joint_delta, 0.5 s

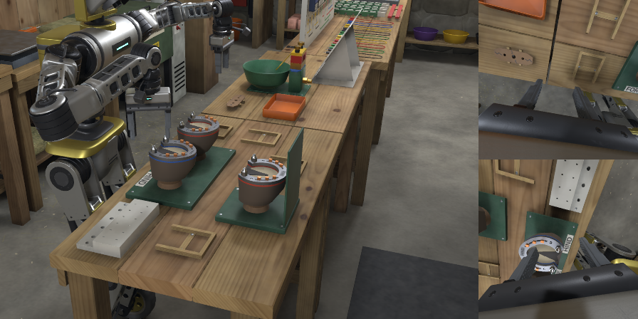R joints 74 65 -60 138 -83 105 138, 292 -227 1059, 0 0 -100, -91 -41 0, 80. L joints 134 95 -121 125 -85 103 28, 300 390 1063, 0 0 -100, -7 -100 0, 60. Torso joints 466. Base. Camera 864 -1457 1653, -23 87 -44, 96 27 2

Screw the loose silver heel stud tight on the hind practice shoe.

R489647545428524501292500 B500500500
